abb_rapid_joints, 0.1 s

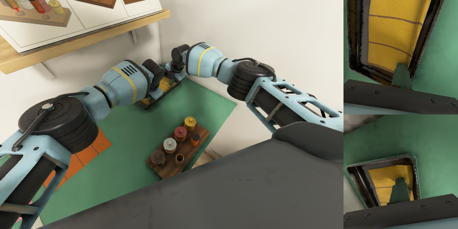R joints 108 19 -85 43 84 -65 83, 735 -203 21, 27 16 -95, -82 -48 -31, 0. L joints 111 -13 -96 41 70 -79 -2, 641 -50 23, 26 15 -95, -82 -49 -30, 0. Torso joints 371. Base. Head -19 54. Camera 196 -24 482, 55 -19 -81, -32 -95 0
T_ROB_R: MoveAbsJ [108.4,19.1,-85.1,43.1,83.8,-65.0,82.9], vmax, fine, tool0;
T_ROB_R: g_MoveTo 0.0;
T_ROB_L: MoveAbsJ [111.2,-13.0,-96.2,40.6,70.1,-79.2,-2.0], vmax, fine, tool0;
T_ROB_L: g_MoveTo 0.0;
Set_torso [370.6];
Set_base [0.0,0.0,0.0];
Set_head [-18.9,54.3];

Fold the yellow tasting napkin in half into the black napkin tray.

T_ROB_R: MoveAbsJ [108.8,17.7,-85.3,40.5,84.3,-67.6,81.8], vmax, fine, tool0;
T_ROB_R: g_MoveTo 2.3;
T_ROB_L: MoveAbsJ [110.8,-13.3,-95.0,39.2,71.4,-79.5,-3.6], vmax, fine, tool0;
T_ROB_L: g_MoveTo 1.0;
